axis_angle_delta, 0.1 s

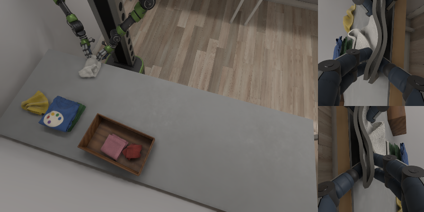R 281 -44 814, 80 53 -27, 32 0 95, 3, tips 0 -13 147, 12 7 148, -12 8 148. L 282 47 814, 80 -53 -27, -32 0 -95, 3, tips 0 12 147, 12 -6 148, -12 -9 148. Base. Camera 894 734 1835, -33 -9 -94, -28 96 1

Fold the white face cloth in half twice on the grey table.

right position: 0.6 -0.1 1.4; rotation: 0.03 1.00 -0.03 1.2; gripper: 0.0; thumb: 0.0 1.2 -0.5; index: 0.0 -0.9 -0.4; middle: 0.0 -1.0 -0.4
left position: 0.5 0.0 1.4; rotation: 0.18 0.98 0.00 0.9; gripper: 0.0; thumb: 0.0 -1.1 -0.4; index: 0.0 0.8 -0.3; middle: 0.0 0.8 -0.3
base: 0.0 0.0 0.0
